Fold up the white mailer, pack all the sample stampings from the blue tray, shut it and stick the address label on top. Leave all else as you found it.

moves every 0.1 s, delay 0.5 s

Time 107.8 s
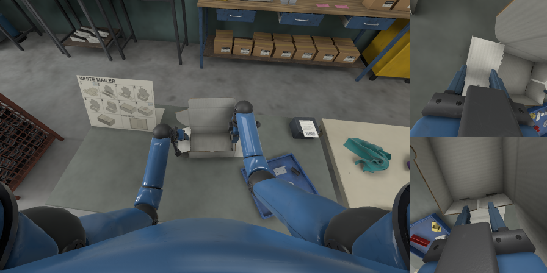C558 R539693370497600500497500600043e549642291 L468692367520589541596475509054e448652265 E500558

L501507503494503485500
L502506503494503484500
L503505503494503483500
L503505502495503483500
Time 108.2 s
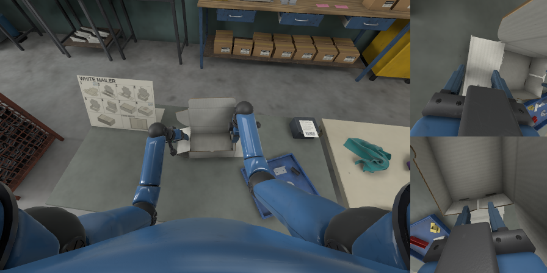C558 R539693370496600501497498600043e549642291 L467694367530588536594467502069e447651267 E500558

L504504502495504484484
R501515497 L507501503496503490500
L510497503498502497500
L511496502499501501500
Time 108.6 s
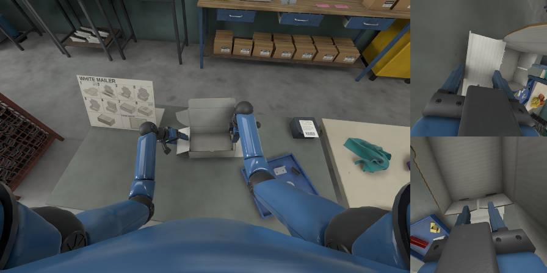C558 R539693370496600502497498600043e549642291 L467696367552581527584445502070e444650272 E500558

L512497502500500502500
L513499502500499503500
L514499503501499504500
L515499503502498507500
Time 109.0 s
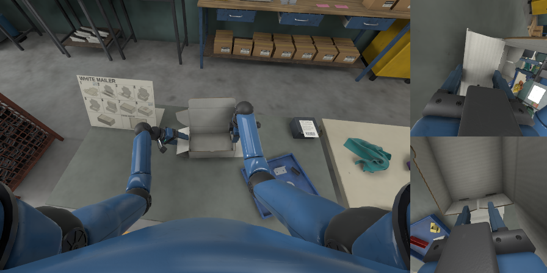C558 R539693370496600502497498600043e550642290 L469696367568571519572430502070e442648278 E500558

L514500502503498508500
L510501502502499505500
hold
hold
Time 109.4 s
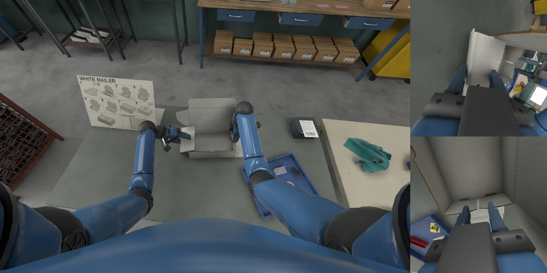C558 R539693370497600502497498600043e550642290 L474694367565573519574433502055e443648277 E500558

hold
L507502504501498501500
L512502505502497503500
L512503504502498505500
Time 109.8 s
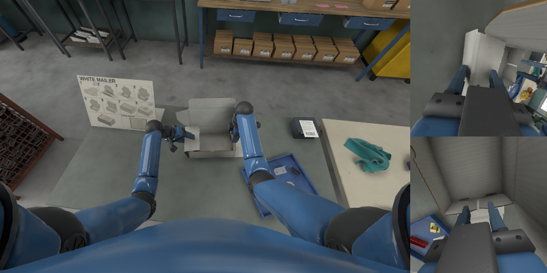C558 R539693370496600502497498600043e549642290 L478694367558578523580440501054e445649275 E500558

L509505503502498507500
L506508503503497511500
L505510503504497514500
L505512503504498516500
L504514503504498517500
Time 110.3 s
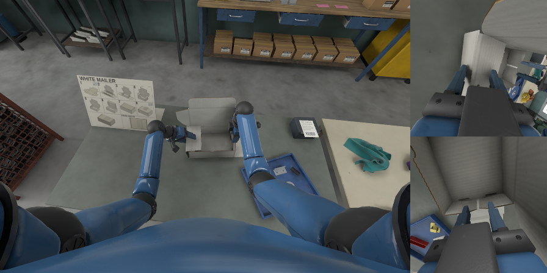C558 R539693370497600502497498600043e550642291 L480694368556579526581442502055e447649274 E500558

L504516502503499516500
L504517502502499513500
L503513502501500507500
L502509502500500502500
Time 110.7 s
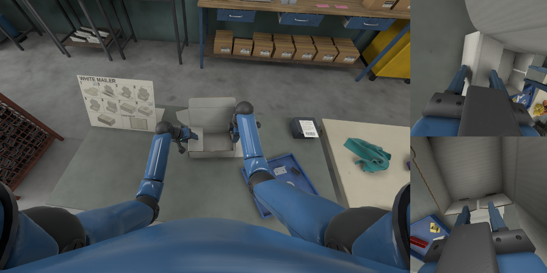C558 R539693370497600502497498600044e550642291 L482695368541586531590456503054e449650271 E500558

hold
L502505502499500499500
L502504502
L502505503500500500497
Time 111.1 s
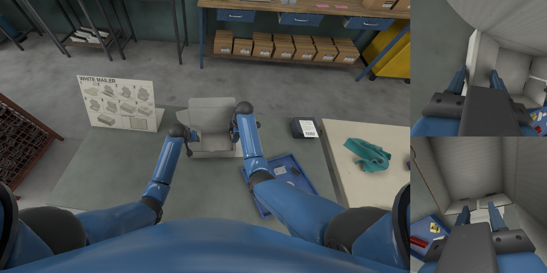C558 R539693370496600502497498600044e549642291 L483699368519591537598479503055e452650270 E500558

L502510506503500506500
L501515508506499511490
L499514508508499510487
L498512507509500507490
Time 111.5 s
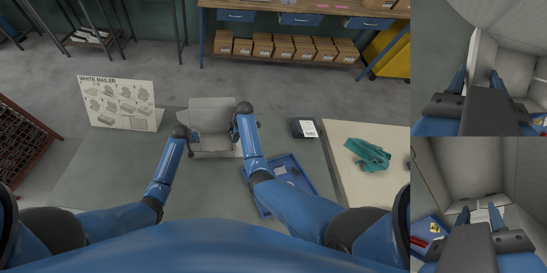C558 R539693370496600502497498600044e550642291 L483700368517591537598481503055e452650270 E500558

L497511506507500505490
L496510505505500504490
L496511504503500502490
L497511503501500500490
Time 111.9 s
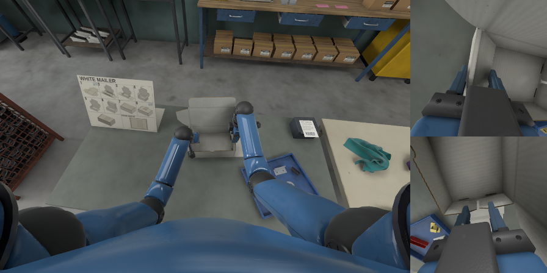C558 R539693370497600502497498600044e550642291 L482702370508591541599490504048e454650270 E500558

L497510502500500500490
L497510502500500500490
L499510502500500500490
L500510502500500500491
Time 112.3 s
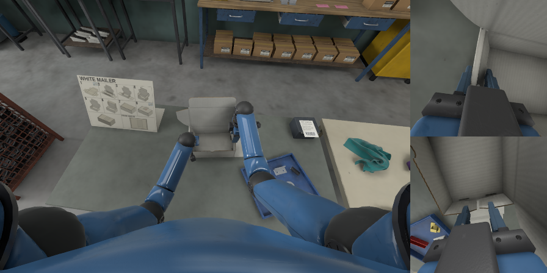C558 R539693370497600502497498600044e550642291 L480705371499586550600499503031e453651267 E500558

L501510502500500500492
L501510502500500501493
L501510502500500501493
L502510502500500500493
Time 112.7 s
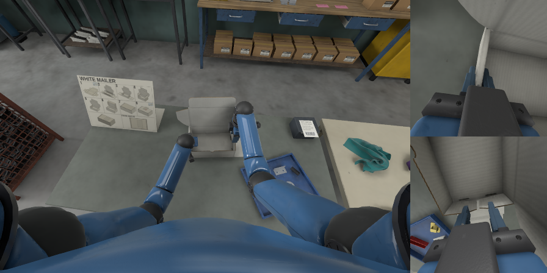C558 R539693370496600502497498600044e549642291 L478706371499586551600499503017e453651266 E500558

hold
hold
L502511502500500501505
L502512502
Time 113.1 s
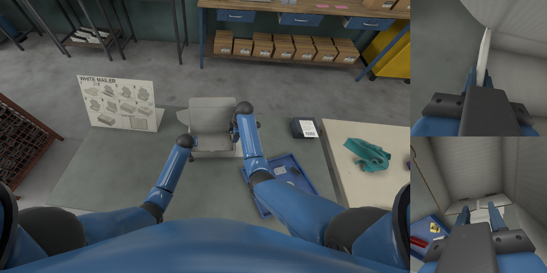C558 R539693370497600502497498600044e550642291 L478706371499586551600499503013e453651266 E500558

hold
L502513502
L501516502
R501513497497501500500 L501518502
R505501497497503500500 L501520502
R510488497497507500503 L501522502
R515487501498513501500 L500522502
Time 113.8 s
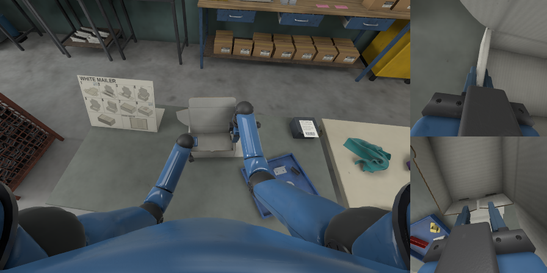C558 R539693370497600502497498600044e550642291 L478706371499586551600499503014e453651267 E500558

R519495502499517500500
R520501502499518500500
R520501502499518500500 L500520502
R521501502499519499505 L500517502
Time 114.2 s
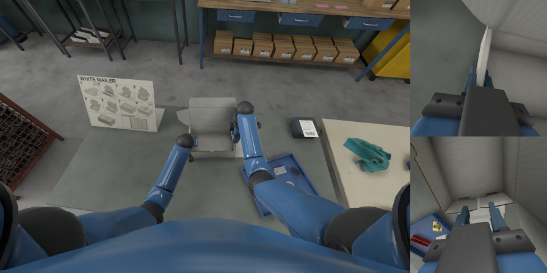C558 R541692369497600500500500600047e549642291 L478707371500586551600499502014e452651267 E500558

R520502502499519499503 L500513502
R520502501499518500500 L500510503
R520501500499518500500 L501507503
R521502501499519499500 L501506503
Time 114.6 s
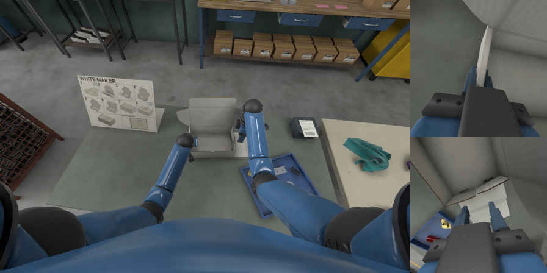C558 R548688368497600500525500597047e552643290 L478707371500587550600499502013e453651267 E500558

R523504503499519499500
R523506503500518499500
R524508503500518499503
R524508503499518500500
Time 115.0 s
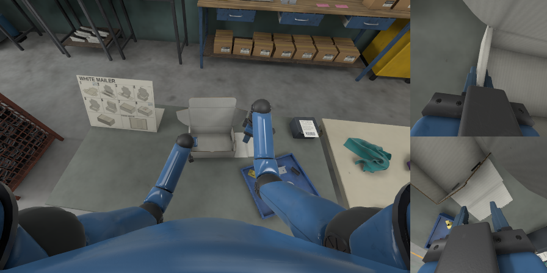C558 R557688367497600500551501586050e555643289 L478707370499587550600499502013e452651266 E500558

R524507504500518500500 L499506501
R524507504500519499500
R524508503499519499500
R522509503499517499500
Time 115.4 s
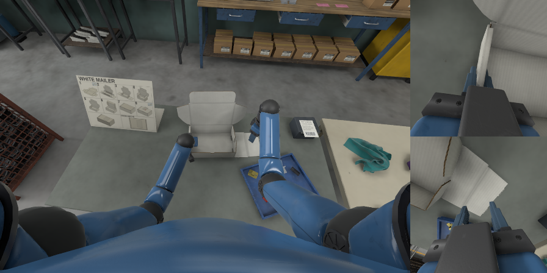C558 R567690367499600500574501568050e558643289 L478707370499587550600500503013e452651266 E500558

R520510503500515499500
R517512503500514499500
R515514502500513500504
R513515502500512500500
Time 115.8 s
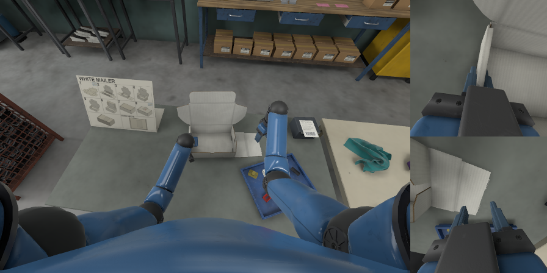C558 R577693368499600500590501544053e562642290 L478707370499587550600500503013e452651266 E500558

R512514502500510499500
R508509501500506499500
R502503500500502500497
hold
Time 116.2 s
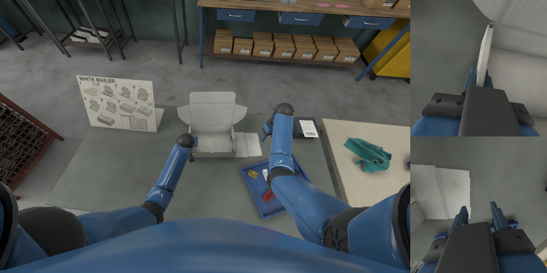C558 R585697369500600499597500524053e565640292 L478707370499587550600500503013e452651266 E500558

hold
R500501501
hold
hold
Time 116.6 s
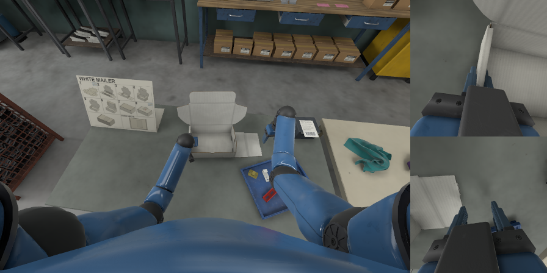C558 R590702369500600499600500510057e567639294 L478707370499587550600500503013e452651266 E500558

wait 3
R499500501
hold
R499501500
hold
hold
R508506500500501500522 L499506501502499500490
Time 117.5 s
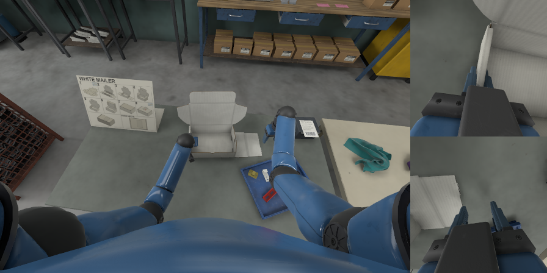C558 R590702370500600499600500510054e567639294 L478707370499587550600500503013e452651266 E500558

R514513499501502500500
R509516499
R501516500
R498513501
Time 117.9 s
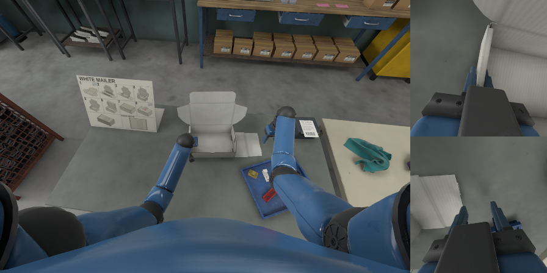C558 R590702369500600499600500510054e567639293 L478707370499587550600500503013e452651266 E500558

R497509501
R495505501
R494502501
R493501500
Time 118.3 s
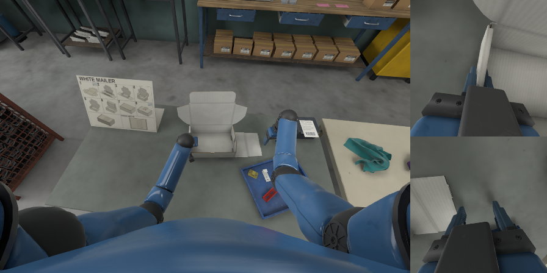C558 R593708369500600500600500508071e569639293 L478707370499587550600499503013e452651266 E500558

R494501500501500500500
R496500501507500501500
R497499501514500502500
R497498500514501501500
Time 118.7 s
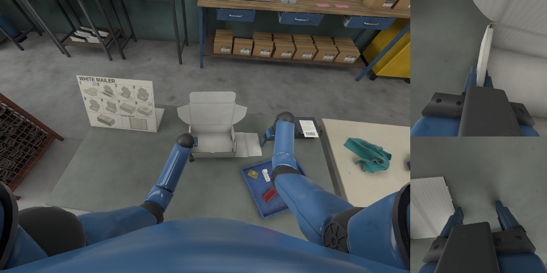C558 R592711369500600500600500508076e568639294 L478707370499587550600499503013e452651266 E500558

R497498500511502501500
R497499501509502501500
R497500501509502501500
R498499501509506501500
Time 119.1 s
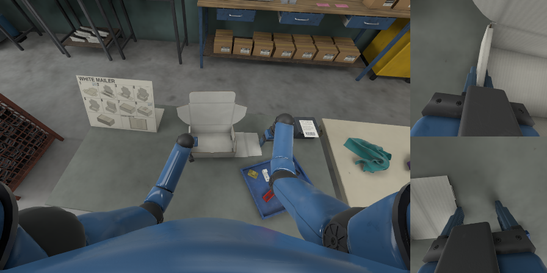C558 R590710369500600508600500508075e567641290 L477707370499587550600500503013e452651266 E500558

R498497500508510502500
R495489500501506506500
R491481500494500511500
R486480503493496514500
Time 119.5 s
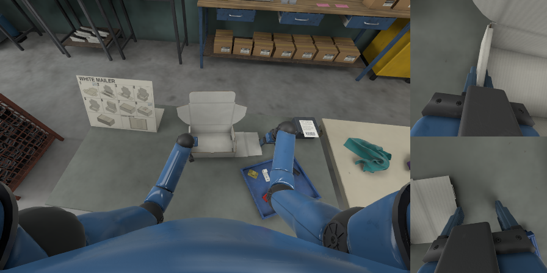C558 R590709369500597525600499504075e565646280 L477707370499587550600500503013e452651266 E500558

R481485505494494515500
R479492504495494517500
R478498503495497518500
R474503502496498518500
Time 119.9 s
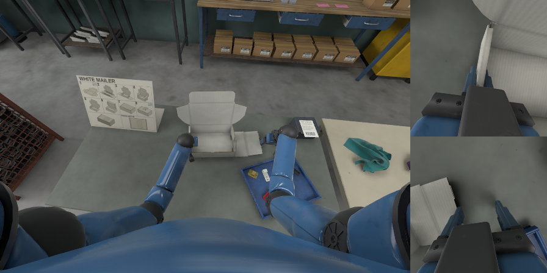C558 R590706369497595530600505495074e563648275 L477707371498587550600500503013e452651266 E500558

R470504501497499518500
R465503500498500518500
R464502500499500517500
R476502501500500511500
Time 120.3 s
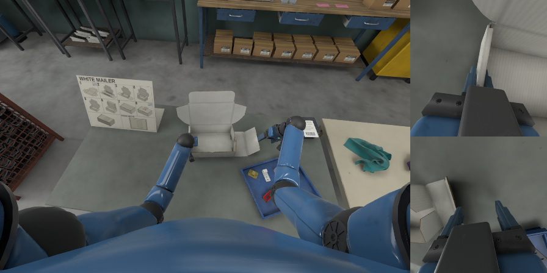C558 R583700370473594521596527501075e568645283 L477707370498587550600500504013e452651266 E500558

hold
L500506500
hold
hold
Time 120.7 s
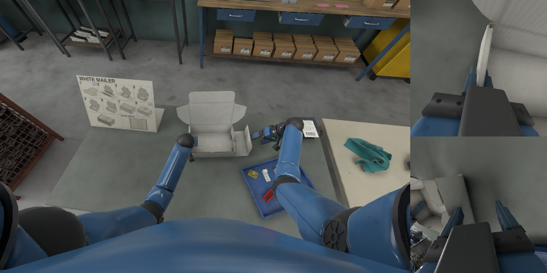C558 R569701369449584517585552500076e569643286 L477707370498587550600500504013e452651266 E500558

R490499504500499504500
R480498507500498508500
R477497506500499509500
R477496503500500508488
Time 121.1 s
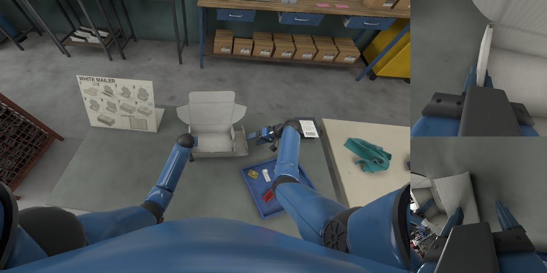C558 R565701369443580517582558501076e569643286 L477707370498587550600500504013e452651266 E500558

R476494500499500506500
R474492500499500505478
R474490500500500502500
R473489500500500499500
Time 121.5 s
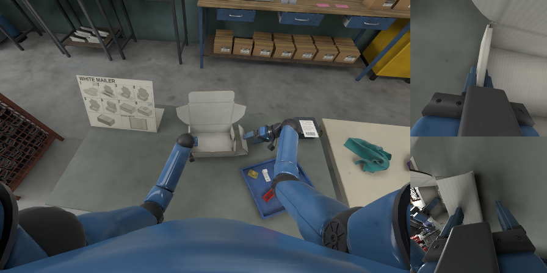C558 R559700371437576516577564502076e569642288 L477707370498587550600500504013e452651266 E500558

R476491500501501497500
R480493501502502495500
R484497500503502494500
R487499500503502494500
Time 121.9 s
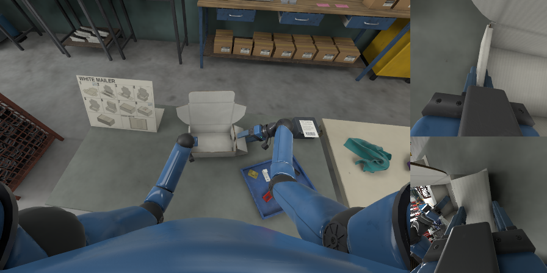C558 R549697371430570515571570502056e567643287 L477707370498587550600500504013e452651266 E500558

R493501501502502496500
hold
hold
R494504501501501495500
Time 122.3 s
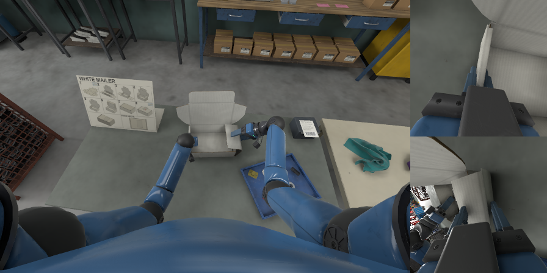C558 R540693371435574518576565502055e562645283 L477707370498587550600500504013e452651266 E500558

R490506501503502490500
R491507501505502486500
R495508501506503484500
R497510501506503483500
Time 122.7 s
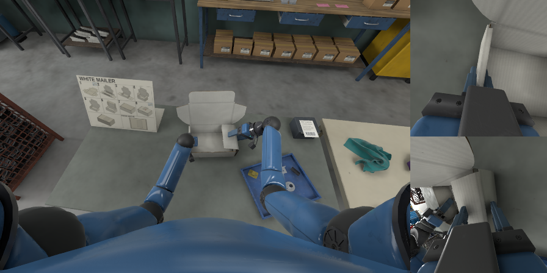C558 R537692371440577521579561502055e559647280 L478707370499587550600500504013e453651266 E500558

R498513501505502483500
R498514501503501484500
R498515501503501485500
R499516504506501486500
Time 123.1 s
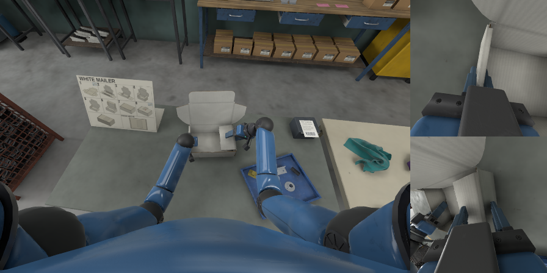C558 R534694371454584527588547503054e556648276 L477707370498587550600500504013e452651266 E500558

R501515506508501487485
R504512506509501490500
R506507505509501492472
R508505504507500494500
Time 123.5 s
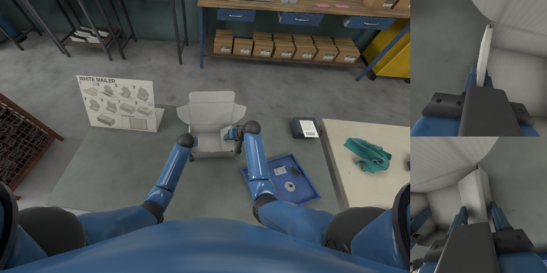C558 R534699371477591535597523503055e552650271 L478707370499587550600500503013e453651266 E500558

R508506502505500496460
R508506502503500497470
R505507501501500499490
R505509501500501499490
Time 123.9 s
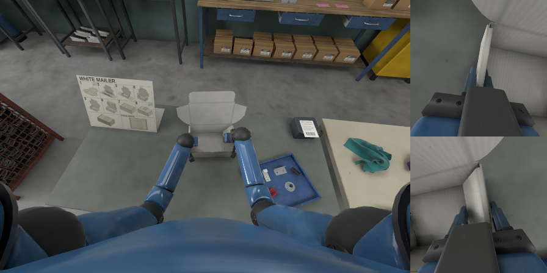C558 R535704372494589546600506503054e551651268 L478707370499587550600500503013e453651266 E500558

R505510501499501498490
R503509501499500499490
R503508501500500499490
R503508501500500499491
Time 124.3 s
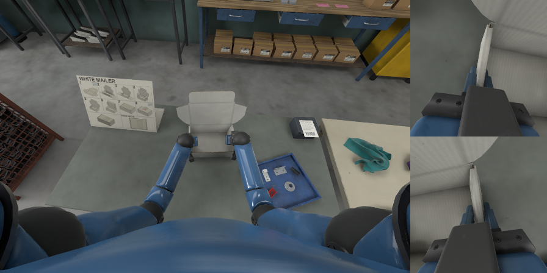C558 R537705374497585552600501503025e551652265 L477707371499587550600500503013e452651266 E500558

R502508501500500499491
R502508501500500498491
hold
hold
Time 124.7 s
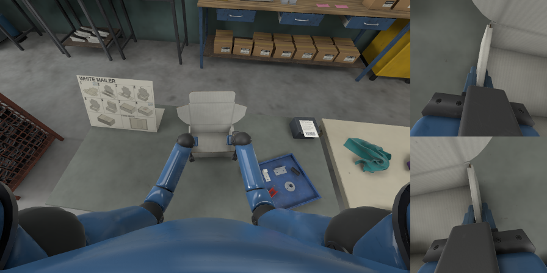C558 R539706374497586552600501503019e551652265 L478707371499587550600499503013e453651267 E500558

hold
hold
hold
hold
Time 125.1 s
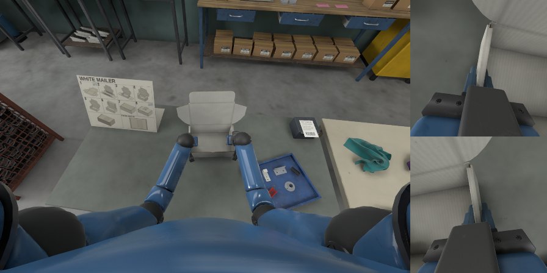C558 R539706374498586552600501503017e551652265 L478707371499587550600499503013e453651267 E500558

hold
R501503501
R501499501
R501498501
R500498501500500499492
R500499501500500500492
R499499501501500500493
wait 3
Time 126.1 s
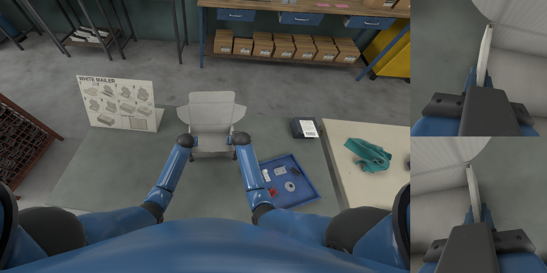C558 R539705373498586551600500503015e551652264 L477707370499587550600499503013e452651265 E500558

hold
hold
R499503501501500500505
R499507501
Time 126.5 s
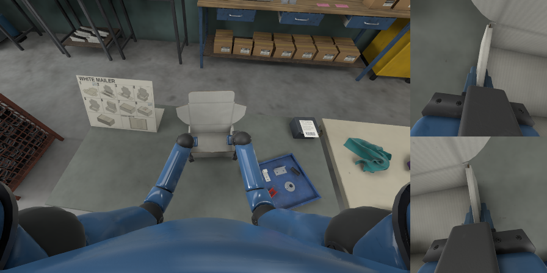C558 R539705373499586551600500503014e551652264 L477707370499587550600499503013e452651266 E500558

R500509501
R500511501
R500514501
R500517501
R500519501
R500521500
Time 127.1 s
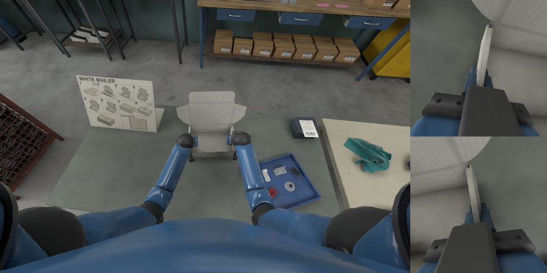C558 R539706373498586551600500503014e551652264 L477707370499587550600500503013e452651266 E500558

R500521500 L500506501
hold
hold
hold
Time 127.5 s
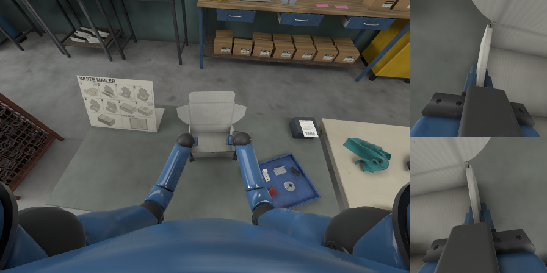C558 R539706374498585552600500503014e551652266 L478707371499587550600500503013e453651267 E500558

R500516501
R500513501
R500509501
R500506501
R500505501
hold
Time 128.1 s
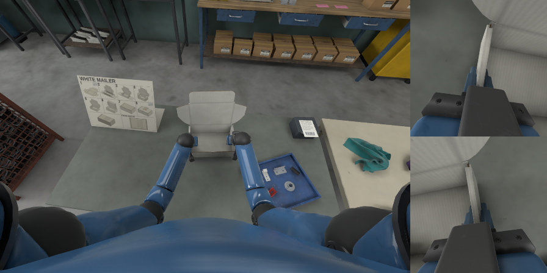C558 R539707375498586551600500503014e551652266 L478707371499587550600499504013e453651268 E500558

hold
R499506501
R499508501501500500515
R500509501501500500503
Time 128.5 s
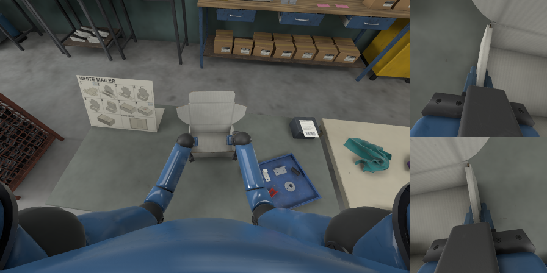C558 R539706373498586551600500503014e551652265 L478707370499587550600499503013e452651266 E500558

R500510501
R500513501
R500516501
R500518502
R500519502
R500519502
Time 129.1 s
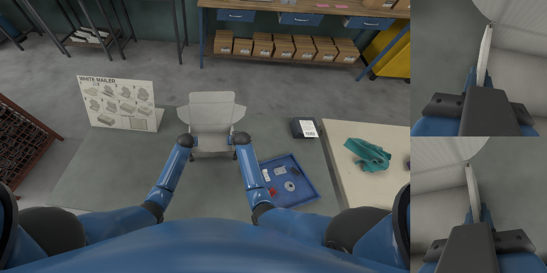C558 R539706374498586551600500503016e551652266 L478707371499587550600499503013e452651267 E500558

hold
R501515502
R501511502
R501507502
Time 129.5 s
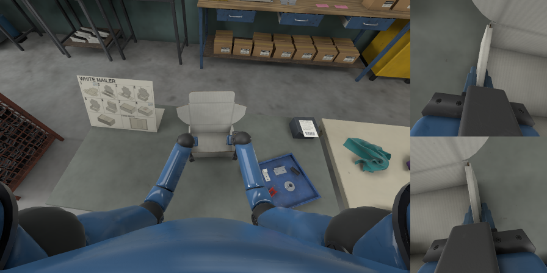C558 R539707374498587550600501503017e551651267 L478707371499587550600499504013e453651268 E500558

R500504502
hold
R500505502
hold
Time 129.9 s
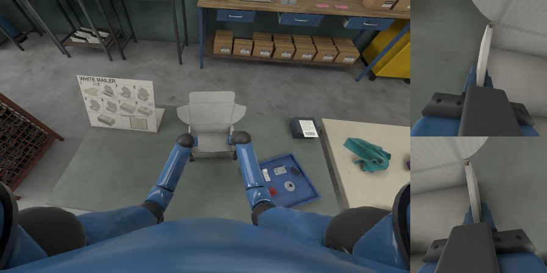C558 R539707374497587549600501504017e551651267 L478707371499587550600499504013e453651267 E500558

hold
R500503501501501499483
R500500501
R500500501501500500500
